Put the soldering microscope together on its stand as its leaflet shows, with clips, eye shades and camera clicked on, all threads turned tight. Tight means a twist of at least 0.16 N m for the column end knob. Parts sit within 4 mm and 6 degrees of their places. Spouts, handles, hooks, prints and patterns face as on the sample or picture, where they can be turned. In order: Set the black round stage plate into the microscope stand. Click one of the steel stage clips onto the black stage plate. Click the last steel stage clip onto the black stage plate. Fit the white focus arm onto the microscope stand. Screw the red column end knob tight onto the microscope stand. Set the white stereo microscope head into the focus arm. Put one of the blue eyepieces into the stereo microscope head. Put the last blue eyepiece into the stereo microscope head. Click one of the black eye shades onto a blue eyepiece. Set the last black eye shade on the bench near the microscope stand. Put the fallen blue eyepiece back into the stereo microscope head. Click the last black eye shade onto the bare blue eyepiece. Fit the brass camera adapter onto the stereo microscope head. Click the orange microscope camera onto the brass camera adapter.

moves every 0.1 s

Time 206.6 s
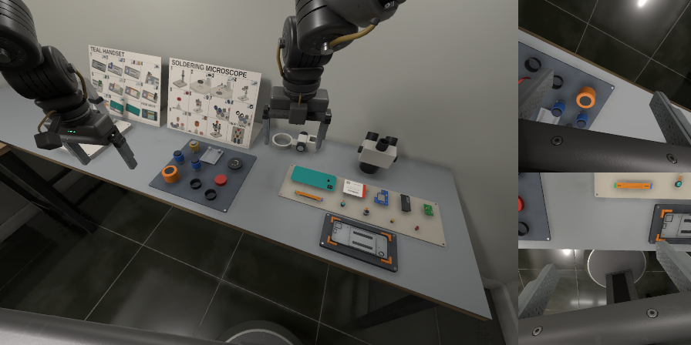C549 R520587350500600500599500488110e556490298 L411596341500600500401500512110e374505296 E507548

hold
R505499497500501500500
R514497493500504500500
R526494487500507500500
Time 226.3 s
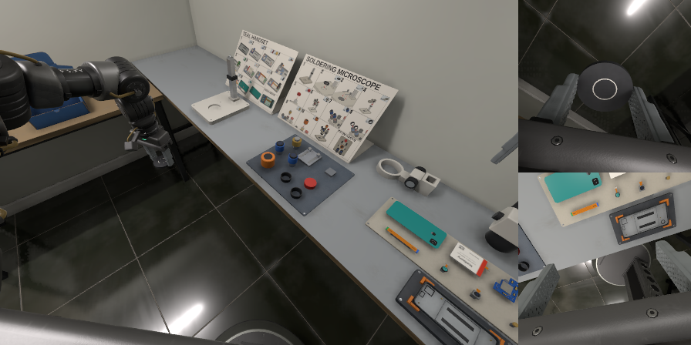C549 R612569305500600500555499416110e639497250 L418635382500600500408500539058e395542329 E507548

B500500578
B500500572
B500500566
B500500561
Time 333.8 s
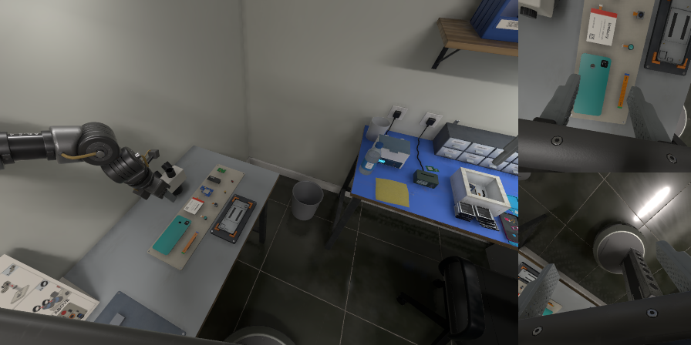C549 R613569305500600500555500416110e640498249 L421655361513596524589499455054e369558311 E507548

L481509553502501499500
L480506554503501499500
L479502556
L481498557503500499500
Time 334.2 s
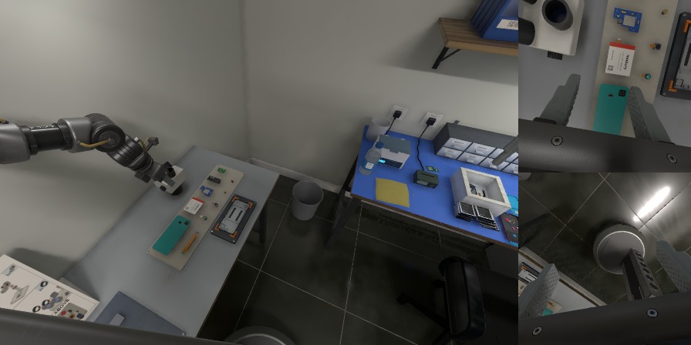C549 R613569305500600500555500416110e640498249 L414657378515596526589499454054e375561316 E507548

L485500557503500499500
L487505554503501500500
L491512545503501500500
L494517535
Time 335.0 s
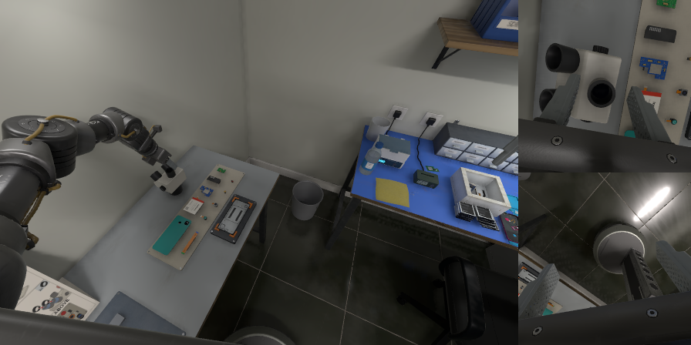C549 R613569305500600500555500416110e639498249 L407665406516594529588500453054e397572329 E507548

L500501500
hold
hold
hold
hold
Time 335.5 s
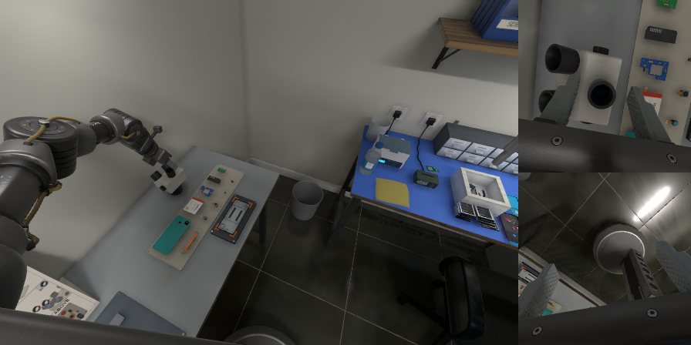C549 R613569305500600500555500416110e640498249 L407666407516594530588500453054e397572329 E507548

L501500499
hold
hold
hold
L498507498
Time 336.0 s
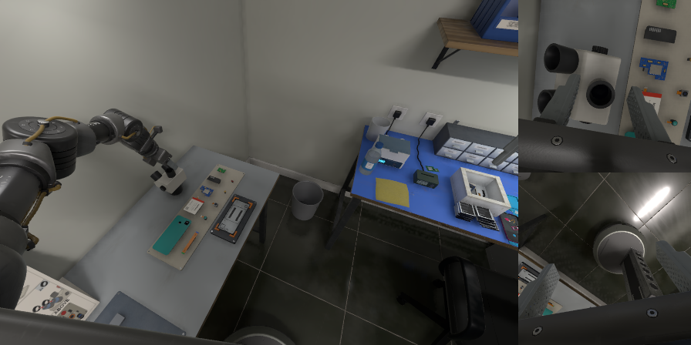C549 R613569305500600500555500416110e640498249 L407666407516594530588500453054e396572329 E507548

L497514495
L496520494500499500500
L497519496
L498518498
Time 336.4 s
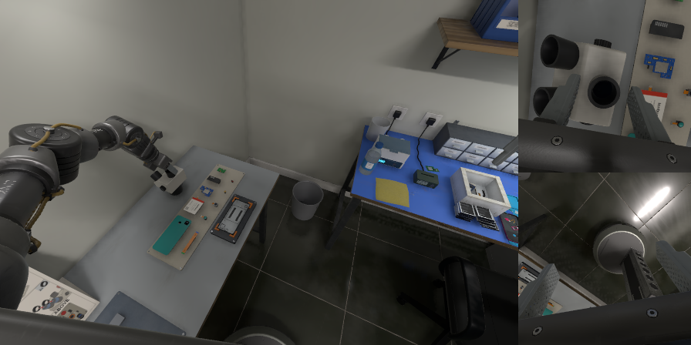C549 R613569305500600500555500416110e640498249 L406672405516594530589500454054e397576328 E507548

L500514499
L501508500
L500503500
L500500500
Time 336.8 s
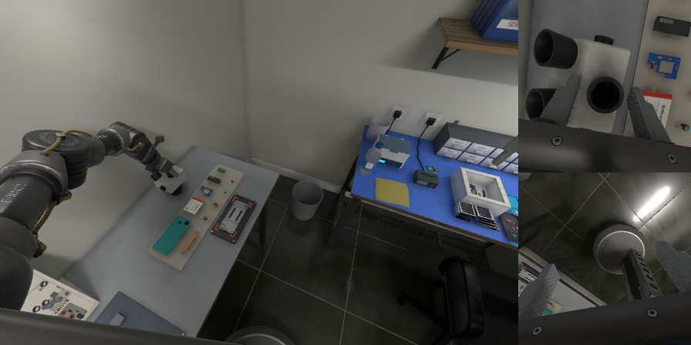C549 R613569305500600500555500416110e640498249 L406676405516594530589500454054e399579328 E507548

L500500499500500501460
L500500500500500501460
L500500500500500500460
L500500500500500500460
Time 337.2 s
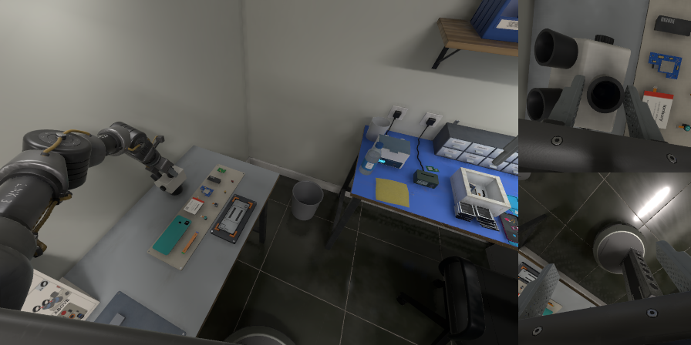C549 R613569305500600500555500416110e640498249 L406676405515594530589501454044e399579328 E507548

L500500500500500500462
hold
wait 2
L500490500500499500500
L500480500499496500500
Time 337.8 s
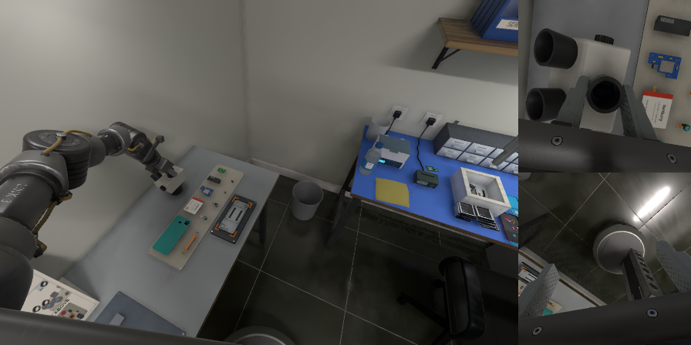C549 R613569305500600500555500416110e640498249 L406676404515594530589500454035e399579328 E507548

L499467500498491500500
L499458499498486500500
L500450494498482500500e480463498
L502450492498481500500
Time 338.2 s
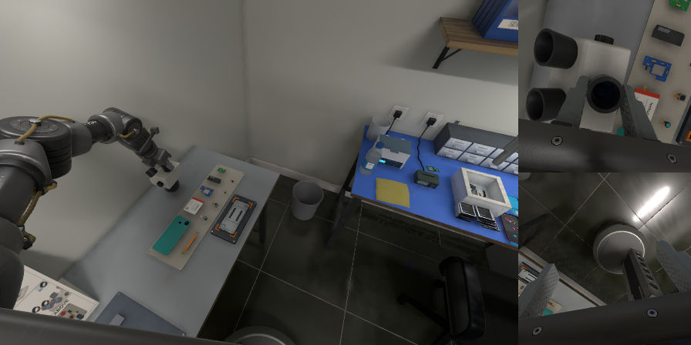C549 R613569304500600499555499416110e640497248 L406664403511595528595498469035e394569327 E507548

L501452489498480501500
L501457486498480500500
L502459482498481500500
L503461478498481500500
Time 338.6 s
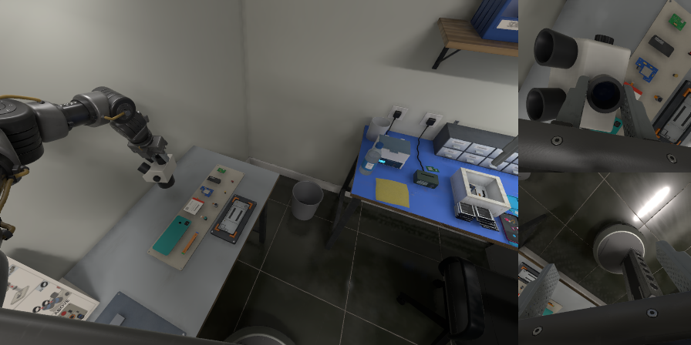C549 R613570304500600499555499416110e640498249 L406649398504596526600498495035e387559325 E507548

L504464472498481501500
L505468468499480501500
L506473464499480501500
L506478462500480501500
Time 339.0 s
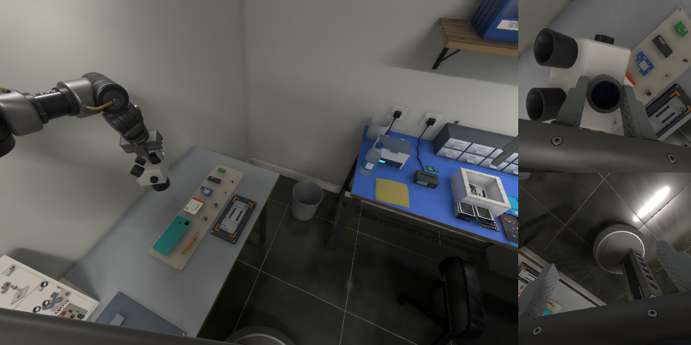C549 R613570304500600499555499416110e640498249 L407639389497597524598499517035e381553321 E507548

L506484460500480501500e489490491
L504489459500480502500e491485492
L502493460499482501500e493482493
L500492462500483502500e496481495
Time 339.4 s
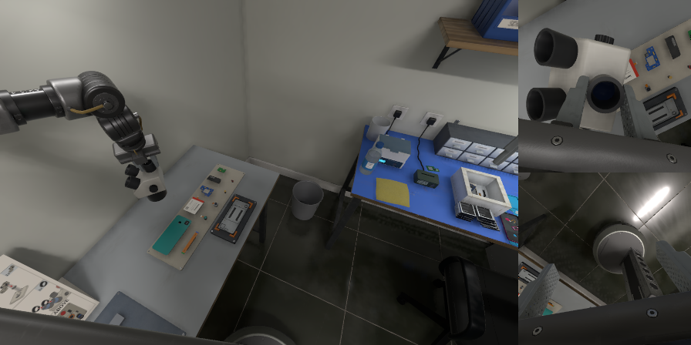C549 R613569304500600499555499416110e640497249 L409634373489597522589500545035e376548317 E507548

L500487464500483502500e497479495
L500479466500482502500e502472497
L500475470500483502500e503470497
L501475474501485502500e506470498
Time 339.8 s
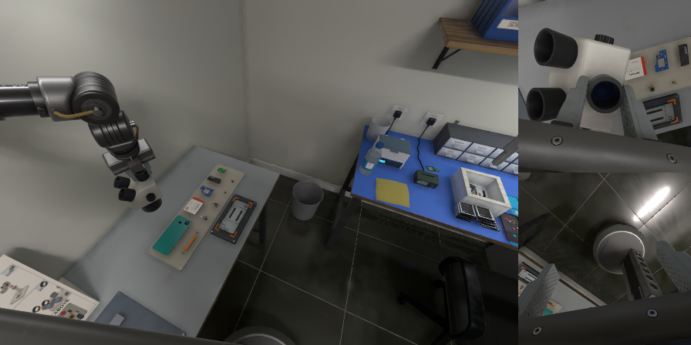C549 R613569304500600499555499416110e640498249 L409629361483597519577501564035e375540315 E507548

L502478479501490502500e504474497
L502481483500495501500e504479497
L501487489e502489498
Le501495499
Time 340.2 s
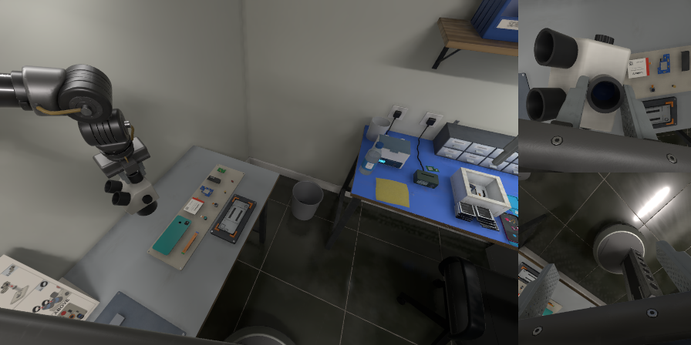C549 R613569305500600500555499416110e640498249 L409624355481596518571501571035e375533314 E507548

hold
hold
hold
hold
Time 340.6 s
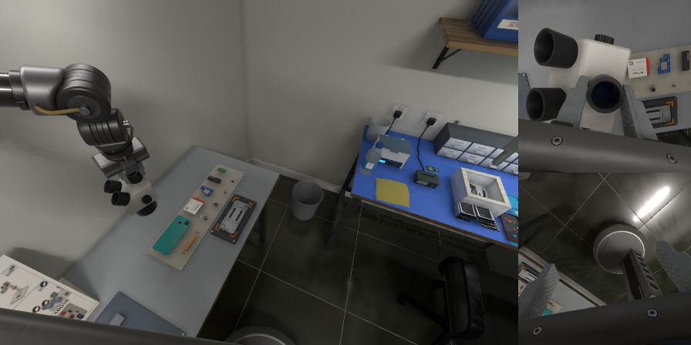C549 R613569304500600499555499416110e640498249 L409624354481596518571501571035e376533313 E507548

L502495498499500501500
L502495497
hold
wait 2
B500500501
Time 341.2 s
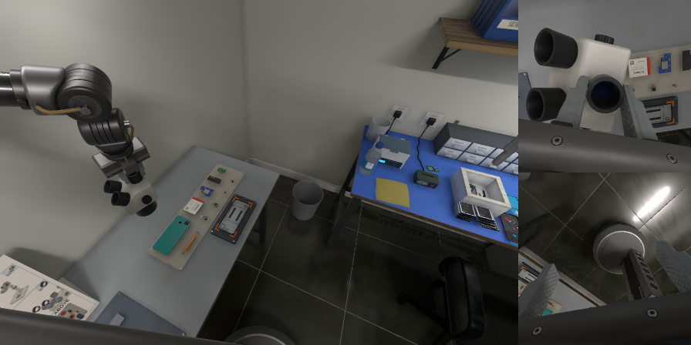C549 R613569304500600500555499416110e640498249 L409624354480596518571501571035e376532314 E507548

B500500506
B500500514
B500500522
R499499499 L499496498 B500500529
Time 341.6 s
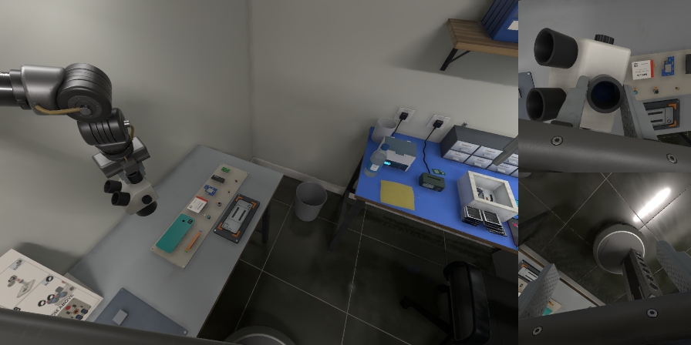C549 R613569304500600500555500416110e639498250 L409623354480596518571501571035e374532313 E507548

B500500537
R499499500 B500500544
B500500550
R500500499 L500496498 B500500556
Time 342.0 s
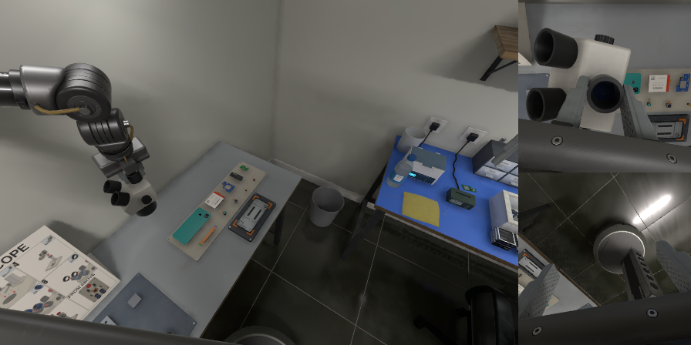C549 R612569305500600500555499416110e640497249 L409623354480596518571501571035e376532313 E507548

L500496498500499501500 B500500561
B500500567
L500496497 B500500572
R500500499 B500500577
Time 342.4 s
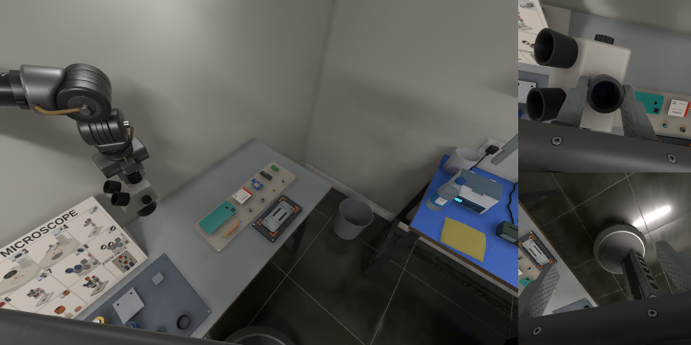C549 R612569305500600500555500416110e639497249 L409623354480596518570501571035e375532313 E507548

B500500579
B500500583
B500500586
B500500588
